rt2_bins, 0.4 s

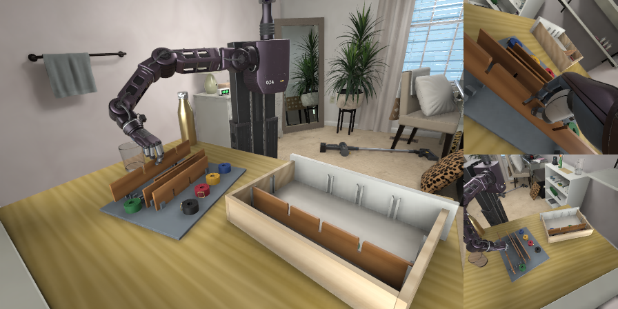R 295 -578 81, 3 3 -100, 76 65 5, 2, tips 13 32 104, 20 46 105, 5 46 106, -8 34 48, -18 34 44. Base. Camera 1065 -594 391, -86 32 -39, 38 92 -7

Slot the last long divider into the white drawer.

0 127 129 193 128 128 128 255 128 128 128 128 128 128 128 128 128 128 128 128 128 128 128 128 128 128
